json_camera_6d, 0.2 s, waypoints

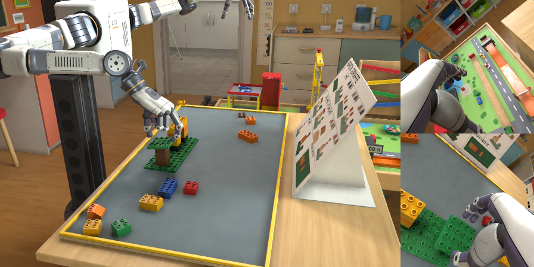R -106 3 1015, 1 92 40, 96 10 -27, 58, tips 16 10 124, 24 83 126, 6 83 125, -10 40 66, -21 40 59. L 157 -506 1586, 1 91 40, -97 -9 24, 96, tips 15 12 123, 21 -106 124, 4 -106 125, -13 -107 122, -28 -104 102. Camera 517, -1 -91 -40
{"right": {"position": [-0.106, 0.003, 1.015], "rotation": [0.289, -0.390, 0.875, 0.957, 0.104, -0.269], "gripper": 0.058, "thumb": [0.016, 0.010, 0.124], "index": [0.024, 0.083, 0.126], "middle": [0.006, 0.083, 0.125], "ring": [-0.010, 0.040, 0.066], "little": [-0.021, 0.040, 0.059]}, "left": {"position": [0.157, -0.506, 1.586], "rotation": [-0.253, 0.394, -0.884, -0.967, -0.090, 0.236], "gripper": 0.096, "thumb": [0.015, 0.012, 0.123], "index": [0.021, -0.106, 0.124], "middle": [0.004, -0.106, 0.125], "ring": [-0.013, -0.107, 0.122], "little": [-0.028, -0.104, 0.102]}}

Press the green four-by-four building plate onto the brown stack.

{"right": {"position": [-0.106, 0.001, 1.015], "rotation": [0.288, -0.391, 0.874, 0.957, 0.105, -0.269], "gripper": 0.049, "thumb": [0.015, 0.015, 0.124], "index": [0.024, 0.079, 0.125], "middle": [0.006, 0.078, 0.125], "ring": [-0.010, 0.040, 0.066], "little": [-0.021, 0.039, 0.060]}, "left": {"position": [0.157, -0.506, 1.586], "rotation": [-0.253, 0.394, -0.884, -0.967, -0.090, 0.237], "gripper": 0.096, "thumb": [0.015, 0.012, 0.123], "index": [0.021, -0.106, 0.124], "middle": [0.004, -0.106, 0.125], "ring": [-0.013, -0.107, 0.122], "little": [-0.028, -0.104, 0.102]}}
